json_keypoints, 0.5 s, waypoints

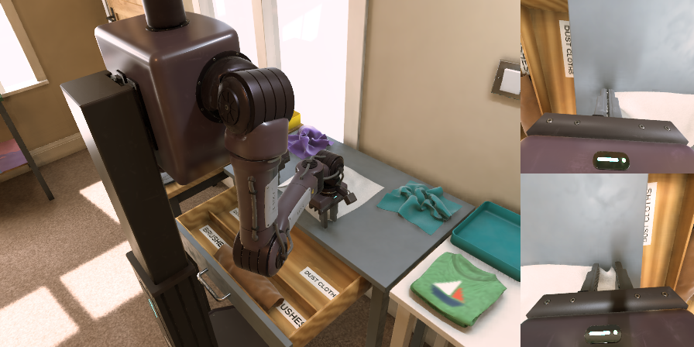R 364 -110 813, 3 0 -100, -100 0 -3, 29. L 361 135 822, 4 0 -100, 100 0 4, 2. Base. Camera -241 -682 1613, 45 67 -59, 79 -61 -10
{"right": {"points": [361.2, -110.2, 933.0, 388.8, -110.3, 813.7, 339.9, -110.4, 812.4]}, "left": {"points": [357.1, 135.3, 941.8, 372.4, 134.9, 822.2, 350.6, 134.9, 821.4]}, "base": [0.0, 0.0, 0.000]}

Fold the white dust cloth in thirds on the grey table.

{"right": {"points": [359.8, -111.1, 931.3, 385.1, -110.8, 812.1, 342.3, -110.9, 810.7]}, "left": {"points": [357.1, 135.0, 941.4, 373.0, 134.7, 821.9, 349.5, 134.6, 821.1]}, "base": [-0.1, -0.1, 0.000]}
